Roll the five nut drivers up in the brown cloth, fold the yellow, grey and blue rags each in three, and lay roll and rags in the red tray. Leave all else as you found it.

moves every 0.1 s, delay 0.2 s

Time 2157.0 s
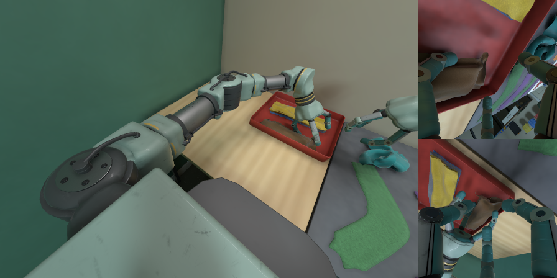C550 R620582326483594530437513423050t500467647i529516646m471516646e621535239 L605605343550579464586460532101t500559647i550472647m450471647e508556343

Li501497500
hold
R498498499
R499496497 L501497501i502497500
R500494495 L504496503499499500500
R502493494 L508495504499496500500
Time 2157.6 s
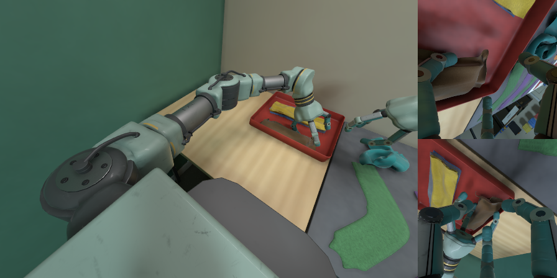C550 R624586333483594529438513423050t500467647i529516646m471516646e626539246 L608609350550579464586460532101t500559647i550471647m450471647e511560349

R502493494 L510496503499494500500
R501493494 L511497503500493500500i500501500
R501492494 L511497502500494500500
R501493494 L510497503500494500500i499502500
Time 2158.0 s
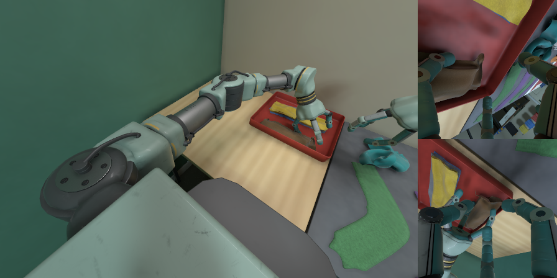C550 R625584332483594530438513423050t500467647i529516646m471516646e626538245 L611608351551579465585461536103t500559647i552469647m450471647e514559347

R501493495 L510497502499493500500
R500493495 L510498501499493500500
R501492495 L511498499500495500500
R501492494 L510499497500497500500
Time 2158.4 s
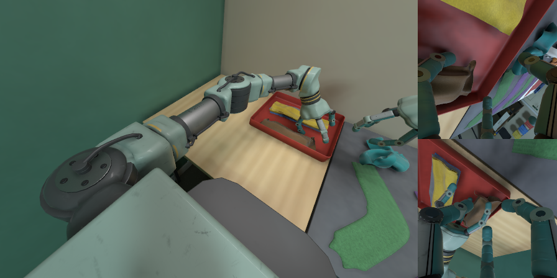C550 R626582330483594530438513423050t500467647i529516646m471516646e627537243 L615608353553579469582462543102t500559647i551470647m450471647e518559344

R502493493 L510499494
R501493493 L509500492
R501493494 L509500491
R501492495 L506499491
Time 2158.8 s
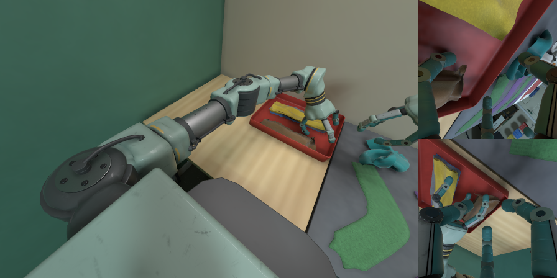C550 R627580328483594530438513423050t500467647i529516646m471516646e627535242 L620608353554579471580462547102t500559647i551470647m450471647e523558340

R501492495 L503499490
R500493496 L497499489
R499495496 L492499489
R499496497 L488499489
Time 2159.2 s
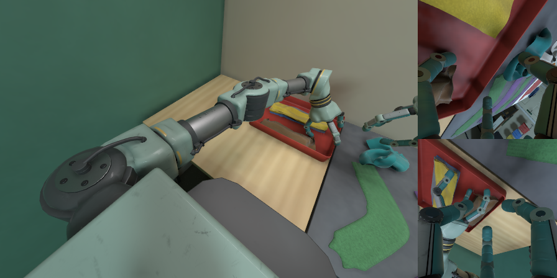C550 R628577326483594530438513423050t500467647i529516646m471516646e627534240 L624608350554579471580462547102t500559647i551470647m450471647e527558336

R499496497 L488499490
L489500490
R499497497 L490499491
L492499493
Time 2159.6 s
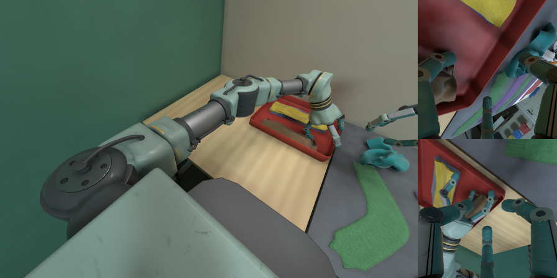C550 R628576325483594530438513423050t500467647i529516646m471516646e628534239 L621608346555579471580462547102t500559647i551470647m450471647e521559342

hold
hold
R499498500
hold
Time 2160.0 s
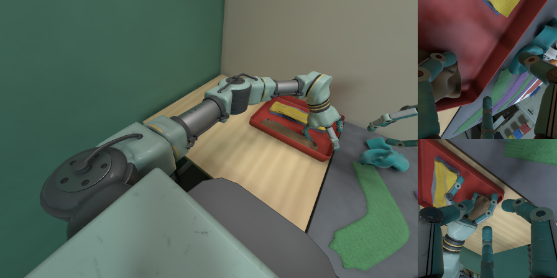C550 R629576325483594530438513423050t500467647i529516646m471516646e628533239 L619609344554579471580462547101t500559647i551471647m450471647e518560345

hold
L499496503
L500494508
L500491514
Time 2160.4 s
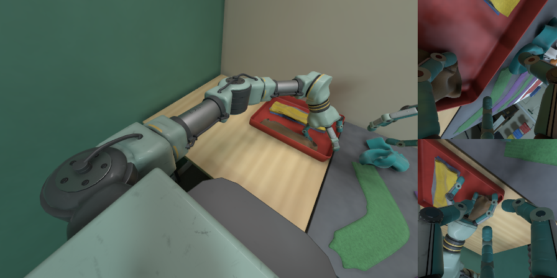C550 R629576325483594529438513423050t500467647i529516646m471516646e628533239 L619609344554579471580462547101t500559647i551471647m450471647e518560345

L498491518
L493492519501501500500
L487494518501502500500
L482496516501504500500
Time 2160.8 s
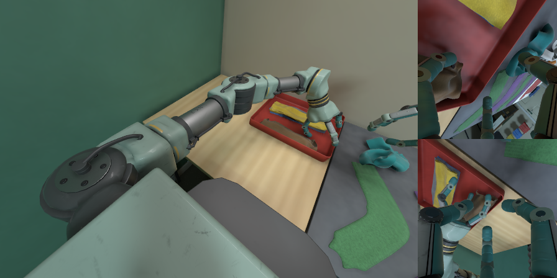C550 R629576325483594529438513423050t500467647i529516646m471516646e628533239 L620606350554579471580462547101t500559647i551471647m450471647e520558343

L480497515500505499500
L479497514500505499500
L479498513500505499500
L478498512501505500500
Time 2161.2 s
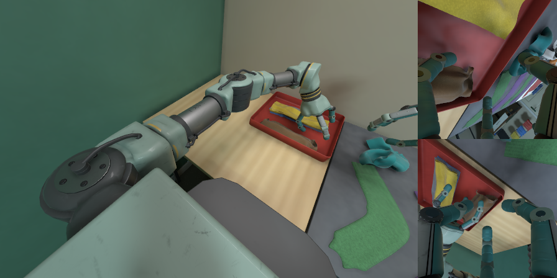C550 R629576325483594529438513423050t500467647i529516646m471516646e628533239 L614605356553579469582461543101t500559647i551471647m450471647e519557344

L478498512501505500500
L478498513501505500500
L479498513501505500500
L482498510500504500500
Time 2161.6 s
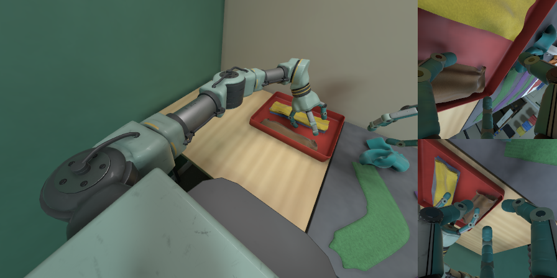C550 R629576325483594529438513423050t500467647i529516646m471516646e628533239 L607605361552579467584461537101t500559647i551471647m450471647e514557348

L485498507500503500500
L491499503
hold
hold
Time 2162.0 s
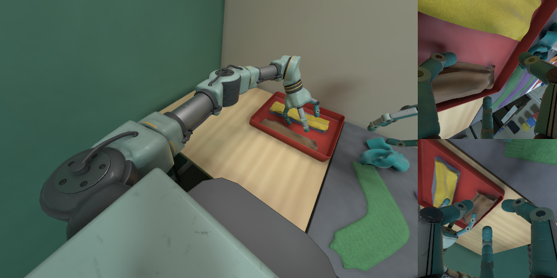C550 R629576325483594529438513423050t500467647i529516646m471516646e628533239 L602605365550579464586461533101t500559647i551471647m450471647e511557349

hold
R498498498t500491500i507504500m493505500 L495494499t500508500i508495500m492495500
R497498496500500499500t500483500i514509500m485509500 L492490499501500500500t500515500i515491500m485491499
R497497493499501498500t500476500i521512500m479512500 L487482501502500501500t500519501i519489500m481489500
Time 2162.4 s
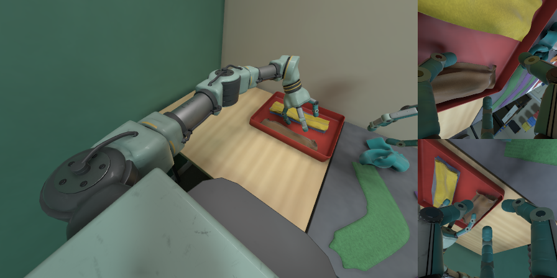C550 R629576325483594529438513423050t500467647i529516646m471516646e628533239 L601605365550579464586461533102t500559647i551471647m449471647e511557350

R496496490t500474500i524514500m476513500 L483475501503500502500t500514500m486492499
R495494486498500498500t500475500i525514500m476514500 L477468502504500503500
R494494483498500497500t500474500i523513500m477513500 L471466502505500504500t500505499
R492494480498500496500t500484499 L463468501506499505500t500503499
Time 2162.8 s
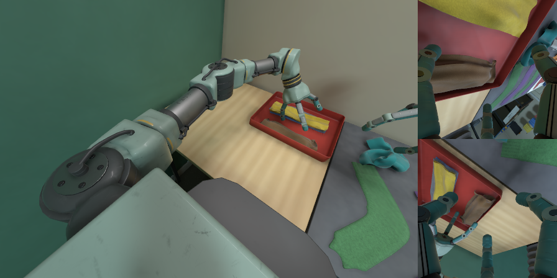C550 R628575322484594529438513423104t500439647i552530647m448530647e628533237 L597599366549581466586461532142t500579647i571459647m430459647e506553352

R490495477498500496500t500492499 L457473500507499506500t500501500
R489495475498500497500t500497499 L452479499507499507500
R489495474498500497500t500499500 L450483498507499507500
R490496474498501497500 L450485497507499507500
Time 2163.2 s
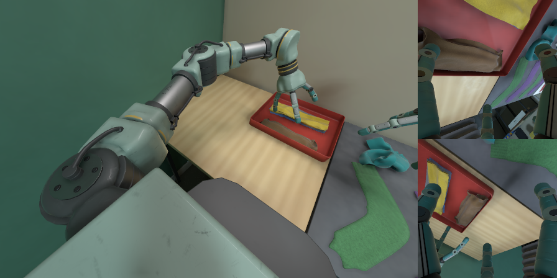C550 R626573315489596527438514423142t500419647i571541647m429541647e630531231 L584589367544586473588464530142t500582647i571459647m429459646e494545358

R489495474497501497500 L450486497508500507500
R489495475497500497500 L451485496508500507500
R489496475497500497500 L451485497508500507500
R489496474498500497500 L450485497507499507500
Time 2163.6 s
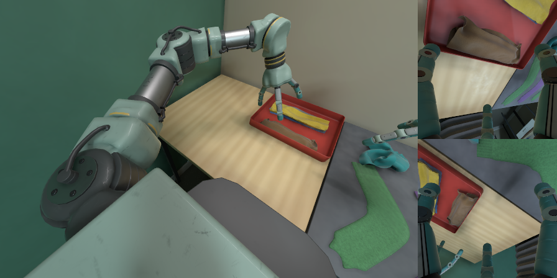C550 R618568299493597524437514423142t500418647i571541647m429541647e627525216 L563579360536591482591469527142t500582647i571459647m429459646e474534356

R489496474498500497500 L450486497507499507500
R489495474498500497500 L451486497507499507500
R490495474497500496500 L451485497508499507500
R490496475497501496500 L452486497508499507500
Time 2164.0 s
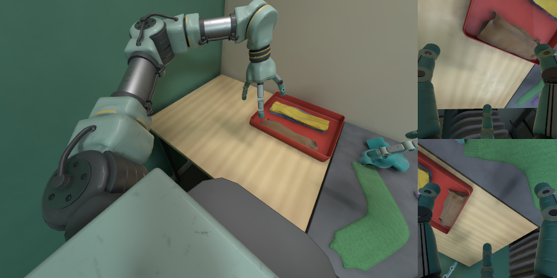C550 R615567290497598522438515423142t500418647i571541647m429541647e628523210 L545575359529595492593474525142t500582647i571459647m429459646e460527356

R490496476497500497500 L454486497507500507500
R491496479498500498500 L460488498506500507500
R493497482498500498500 L467489498505500505500
R495498487 L476493498504499504500
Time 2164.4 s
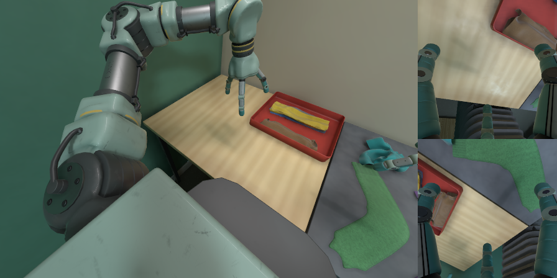C550 R611566281501598518438515423142t500418647i571541647m429541647e628522204 L528570359521598501595479524142t500582647i571459647m429459646e447522354

R496498491 L483495498
R498498495 L491497499501500502500
hold
hold
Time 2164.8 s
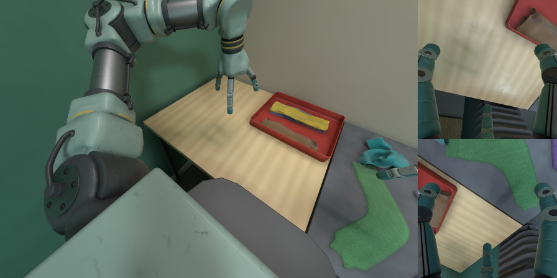C550 R610565277503598517438515423142t500418647i571541647m429541647e628521201 L519568359517598506596482524142t500582647i571459647m429459646e440520353

hold
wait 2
L501499499
hold
R499499499
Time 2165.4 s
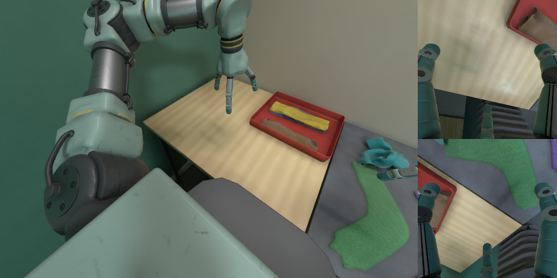C550 R610565277503599517438515423142t500418647i571541647m429541647e628521201 L519568359516598506596483523142t500582647i571459647m429459646e439520352

hold
hold
hold
hold
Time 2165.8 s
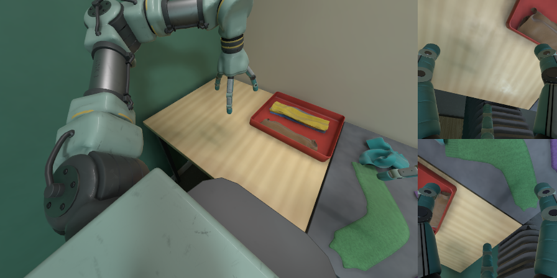C550 R610565277503599517439515423142t500418647i571541647m429541647e628521201 L519568359516598506596483523142t500582647i571459647m429459646e440520352

hold
hold
hold
hold
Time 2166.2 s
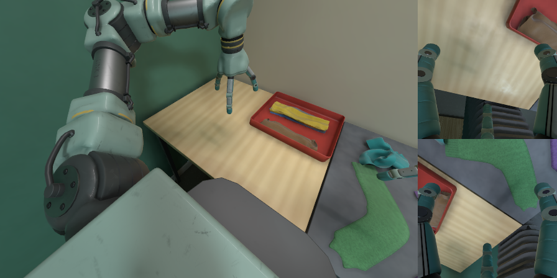C550 R610565277503599517439515423142t500418647i571541647m429541647e628521201 L519568359516598506596483523142t500582647i571459647m429459646e440520352

hold
hold
hold
hold
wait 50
done
